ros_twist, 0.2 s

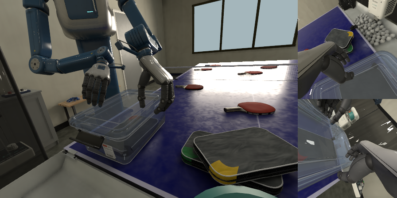R 571 30 171, 21 -34 -92, 98 2 22, 74, tips 33 23 176, 32 120 178, 6 116 178, -18 117 173, -39 120 155. L 760 242 172, -4 -29 -96, -68 -70 24, 46, tips 21 -31 177, 30 -99 178, 6 -98 178, -18 -100 172, -39 -102 155. Camera 1272 128 391, -92 20 -34, 24 96 -10

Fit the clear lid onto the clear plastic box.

right_twist: {linear: {x: -0.064, y: 0.054, z: 0.028}, angular: {x: 0.00, y: 0.00, z: 0.00}}
right_gripper: {position: 0.076}
right_thumb: {thumb_x: -0.025, thumb_y: -0.015, thumb_z: 0.002}
right_index: {index_x: -0.011, index_y: -0.017, index_z: 0.000}
right_middle: {middle_x: 0.000, middle_y: 0.000, middle_z: 0.000}
right_ring: {ring_x: 0.000, ring_y: 0.000, ring_z: 0.000}
right_little: {little_x: 0.000, little_y: 0.000, little_z: 0.000}
left_twist: {linear: {x: -0.049, y: 0.048, z: 0.032}, angular: {x: 0.00, y: 0.00, z: 0.00}}
left_gripper: {position: 0.045}
left_thumb: {thumb_x: -0.001, thumb_y: -0.016, thumb_z: 0.000}
left_index: {index_x: 0.000, index_y: 0.000, index_z: 0.000}
left_middle: {middle_x: 0.000, middle_y: 0.000, middle_z: 0.000}
left_ring: {ring_x: 0.000, ring_y: 0.000, ring_z: 0.000}
left_little: {little_x: 0.000, little_y: 0.000, little_z: 0.000}
